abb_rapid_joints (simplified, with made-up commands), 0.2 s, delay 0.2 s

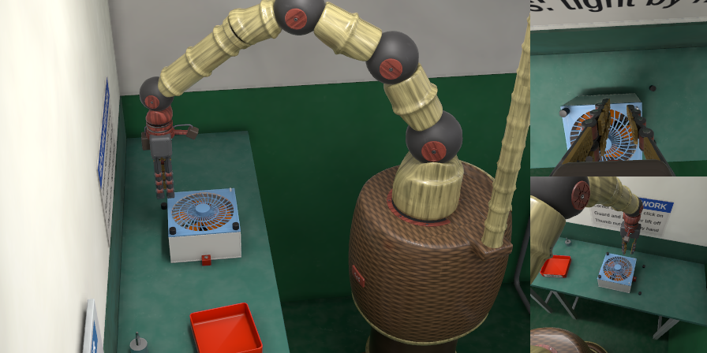R joints 33 30 24 77 0 48 -16, 589 -358 150, 0 -1 -100, -27 -96 1, 29. Torso joints 250. Base. Camera 962 1227 1344, -31 -75 -59, -92 38 0
MoveAbsJ [32.6,30.3,23.7,77.2,-0.3,48.3,-16.5], v10, fine, tool0;
g_MoveTo 29.2;
Set_torso [249.9];
Set_base [0.0,0.0,0.0];

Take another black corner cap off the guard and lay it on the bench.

MoveAbsJ [24.7,26.1,26.0,82.2,0.1,45.4,-8.8], v300, fine, tool0;
Set_base [-0.1,0.0,0.0];
